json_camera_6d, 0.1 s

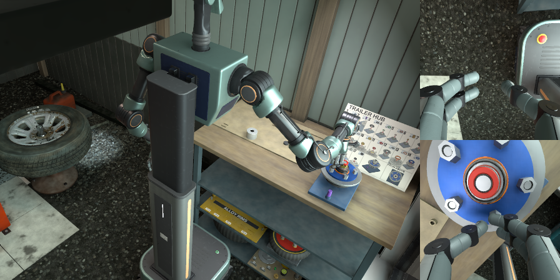R 564 107 1582, -6 78 62, 5 62 -78, 5, tips 0 -12 144, 12 6 143, -12 16 147. L -313 176 1963, -17 74 66, 72 54 -43, 30, tips 0 24 145, 12 -23 147, -12 -23 147. Base. Camera 2028, 6 -78 -62
{"right": {"position": [0.564, 0.107, 1.582], "rotation": [0.997, 0.017, 0.080, 0.052, 0.622, -0.782], "gripper": 0.005, "thumb": [0.000, -0.012, 0.144], "index": [0.012, 0.006, 0.143], "middle": [-0.012, 0.016, 0.147]}, "left": {"position": [-0.313, 0.176, 1.963], "rotation": [0.670, -0.405, 0.622, 0.724, 0.543, -0.426], "gripper": 0.030, "thumb": [0.000, 0.024, 0.145], "index": [0.012, -0.023, 0.147], "middle": [-0.012, -0.023, 0.147]}, "base": [0.000, 0.000, 0.000]}

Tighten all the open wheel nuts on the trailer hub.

{"right": {"position": [0.564, 0.106, 1.581], "rotation": [0.997, 0.017, 0.080, 0.052, 0.622, -0.782], "gripper": 0.019, "thumb": [0.000, -0.021, 0.145], "index": [0.012, 0.019, 0.146], "middle": [-0.012, 0.018, 0.146]}, "left": {"position": [-0.313, 0.176, 1.963], "rotation": [0.670, -0.405, 0.622, 0.724, 0.543, -0.426], "gripper": 0.030, "thumb": [0.000, 0.024, 0.146], "index": [0.012, -0.023, 0.147], "middle": [-0.012, -0.023, 0.147]}, "base": [0.000, 0.000, 0.000]}
